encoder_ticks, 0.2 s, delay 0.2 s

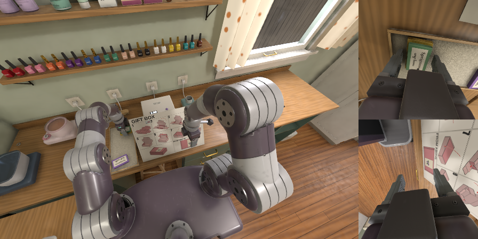R joints -4 -19 50 117 0 32 -91, 291 -172 203, -1 0 -100, 100 8 -1, 70. L joints 2 63 18 57 0 42 -93, 574 202 32, 1 0 -100, -100 3 -1, 71. Torso joints 808. Base. Camera 12 -22 814, 55 -18 -81, -31 -95 0
2000,1832,2620,3383,2051,2409,1018,70,2065,2766,2254,2691,2050,2524,986,71,808,0,0,2048

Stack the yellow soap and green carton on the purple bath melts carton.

2000,1832,2620,3383,2051,2409,1018,70,2065,2782,2252,2680,2050,2520,986,71,808,0,0,2048
